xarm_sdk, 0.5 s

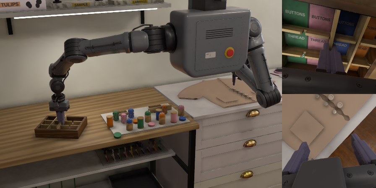R 307 -470 148, 36 -31 -88, -64 -77 0, 94. L 434 612 52, 1 -1 -100, 49 87 0, 4. Camera -1267 833 812, 87 -35 -35, -38 -92 -2
right.set_servo_cartesian([306.6, -469.6, 148.4, 179.8, -28.5, -39.9])
right.set_gripper_position(850)
left.set_servo_cartesian([433.7, 611.9, 51.6, -179.7, 0.5, 150.7])
left.set_gripper_position(35)

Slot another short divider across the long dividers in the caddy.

right.set_servo_cartesian([306.7, -470.5, 149.0, 179.8, -28.5, -39.9])
left.set_servo_cartesian([433.9, 610.9, 36.8, -179.8, 0.2, 150.6])
left.set_gripper_position(0)
